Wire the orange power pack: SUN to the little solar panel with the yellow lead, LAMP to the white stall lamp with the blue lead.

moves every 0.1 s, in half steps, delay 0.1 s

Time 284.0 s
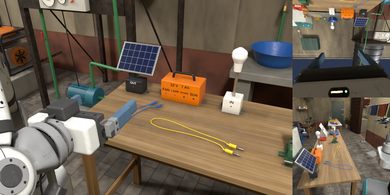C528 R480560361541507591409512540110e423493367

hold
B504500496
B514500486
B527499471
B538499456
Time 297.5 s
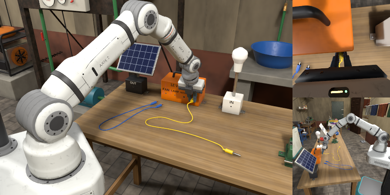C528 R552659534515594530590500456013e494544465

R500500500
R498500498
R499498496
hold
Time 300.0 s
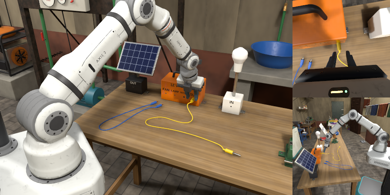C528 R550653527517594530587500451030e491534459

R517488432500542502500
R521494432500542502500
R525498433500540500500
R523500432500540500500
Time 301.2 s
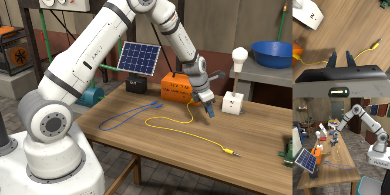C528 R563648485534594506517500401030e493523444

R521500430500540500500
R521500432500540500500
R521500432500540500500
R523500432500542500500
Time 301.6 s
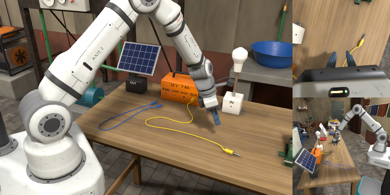C528 R567649471534594497488501401030e495523440

R521502430500542500500
R519504434500542500500
R518512438500540500500
R515520443498536502500
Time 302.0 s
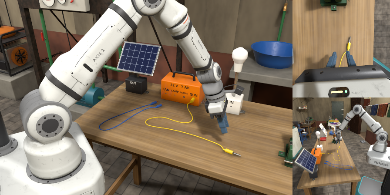C528 R572649457531594487460501408030e498523436

R511530459498528502500
R507536477500520500500
R503528492
R500512498500504500500
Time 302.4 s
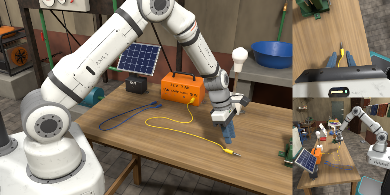C528 R574654449527594481442500418030e503528434

hold
hold
hold
hold
hold
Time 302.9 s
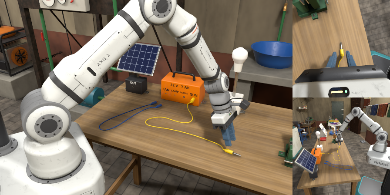C528 R574656449527594480441500419030e504529434

R498516500
R498532498500498500500
R498546498500496500500
R500544498
R500536500
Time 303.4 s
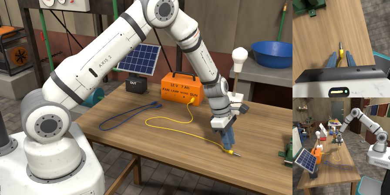C528 R574661448527594480442500419030e506532435

R500526500
R500514502
hold
hold
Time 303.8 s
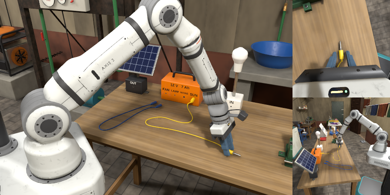C528 R574667448527594480442500418030e508536436

R500498500500498500470
hold
hold
hold
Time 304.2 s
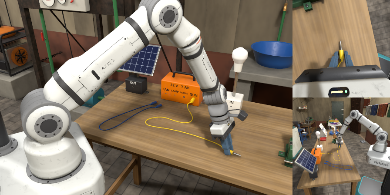C528 R574667449528594481443500418015e508536437

hold
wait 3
R498474500500496498500
R494448503500490498500
R477426519500480500500
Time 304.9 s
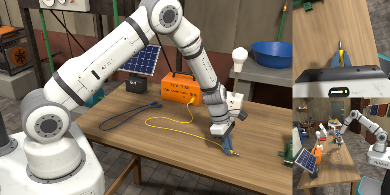C528 R574666449528594481444500417013e508535436

R459426539500472502500
R436446560500466500500
R420472572500464500500
R411494579498462500500
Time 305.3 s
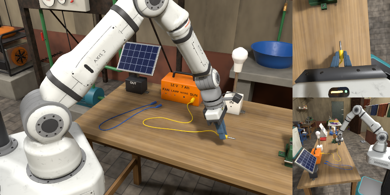C528 R567652456531594487459501409013e498523436

R413500584500462502500
R411504583500462502500
R411502581500462500500
R409502581500462500500
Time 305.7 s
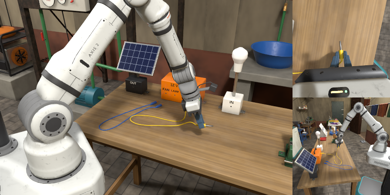C528 R549652472534594494484500401013e488519443

R409502581500462502500
R409502581502462502500
R409504581502462500500
R409504583500462500500
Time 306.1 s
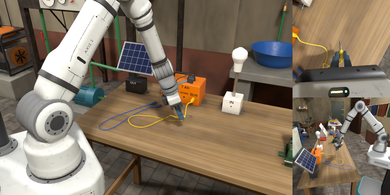C528 R533652486534594502507499400013e478517450

R409502583500462500500
R409502583500462502500
R409502581502462502500
R409502581502462500500
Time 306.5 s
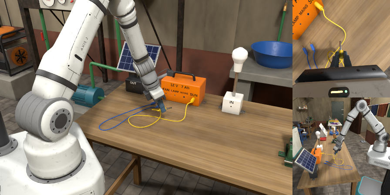C528 R513653505532594512536499407013e468517457

R409502581500462500500
R407502581500462500500
R407502581500462500500
R407502581500462500500
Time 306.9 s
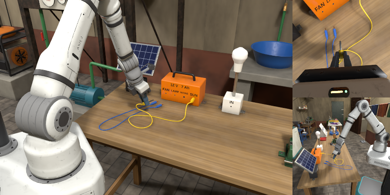C528 R494653521528594520559499419013e459518464

R409502581500462502500
R414506586502462502500
R424510591502464502500
R448518594500466500500
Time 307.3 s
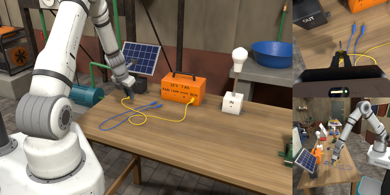C528 R476654538522594526578499438013e450521470

R474522593500470500500
R500524577502480500500
R513518554502490500500
R513510528
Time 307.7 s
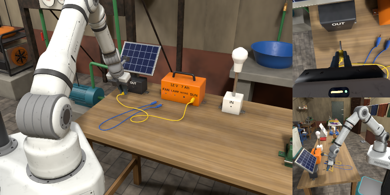C528 R469658556516594530589500454013e448531479

hold
R502500500
hold
hold
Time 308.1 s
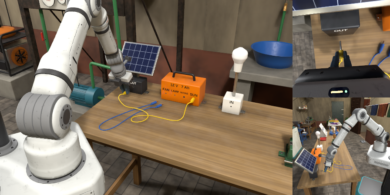C528 R471659559515594530590500456013e449534481

hold
hold
R505498507
R511498511
R514500516
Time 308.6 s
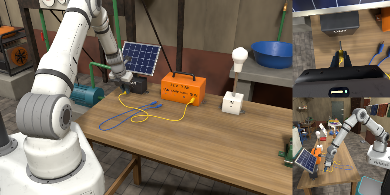C528 R471659560515594531590500456013e449534481

R516500518
R514500518
R510498517
R506498515
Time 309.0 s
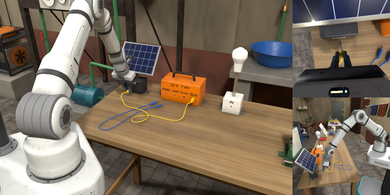C528 R474659563515594530590500456013e451536482

R504498513
R503500506
hold
hold
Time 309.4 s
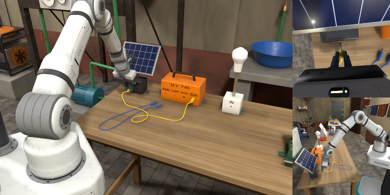C528 R475659565515594530590500456013e451538483

hold
R503500506
R508498515
R512498520
R511498522
R513498524
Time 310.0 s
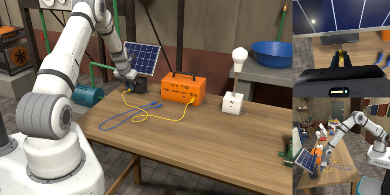C528 R476659567515594530590500456013e452539484

R513498524
R515500526
R513500524
R508500515
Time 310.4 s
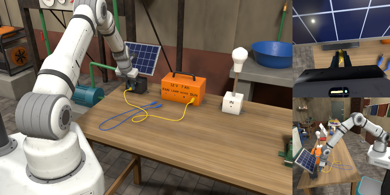C528 R478659571515594529590500456013e453542485

hold
hold
R505500509
R503500504
R500500500
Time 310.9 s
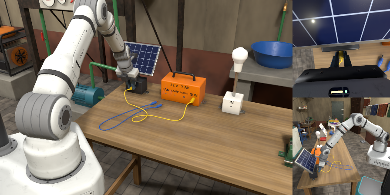C528 R478659571515594529590500456013e453542485

R498500498
R499498496
hold
hold
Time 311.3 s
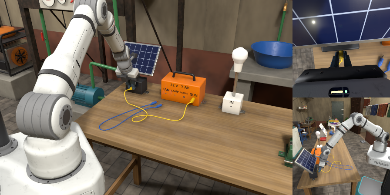C528 R478659571515594531590500456013e452541485

R500498498
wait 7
R500498500500500500513
hold
hold
hold
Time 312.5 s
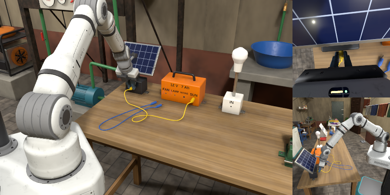C528 R478659571515594530590500456019e452542485

hold
hold
R494484485
R492466471500502500500
R502450452500508500500
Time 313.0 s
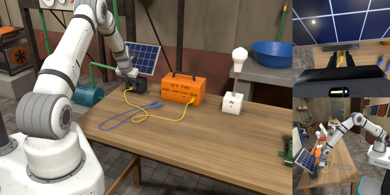C528 R478659571515594530590500456026e452540484

R522450438500514500500
R549464432500522500500
R569480430500524500500
R581494434498526500500
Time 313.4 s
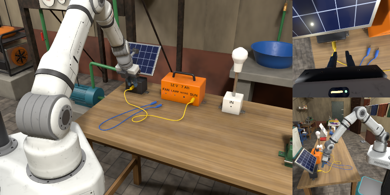C528 R481649559518594530585500448026e453529476

R587498437498526500500
R587500437500528500500
R585504436500526500500
R576514443500524500500
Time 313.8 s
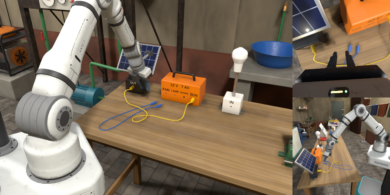C528 R498648546523594525574500433026e461525471

R564526454500522500500
R540534471500516500500
R520536484500510500500
R504522497
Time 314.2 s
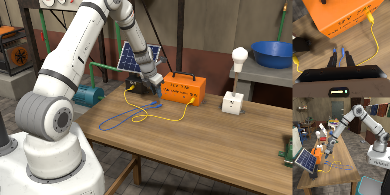C528 R511653536526594522564501423026e468527469

R500510498
hold
hold
hold
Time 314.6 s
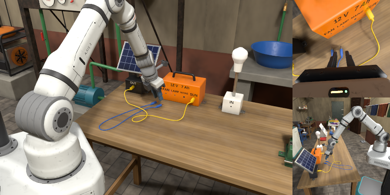C528 R512656536526594522562500422026e469529470

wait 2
R502516502
R502532502498498498500
R502546502
R500544502500498500500
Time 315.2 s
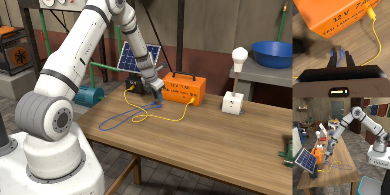C528 R512659536527594521563500422026e469531472

R500536500
R500526500
R500514500
hold
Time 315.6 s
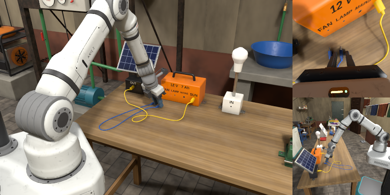C528 R512667536527594522563500423026e471536475

hold
R500498498500500500473
hold
hold
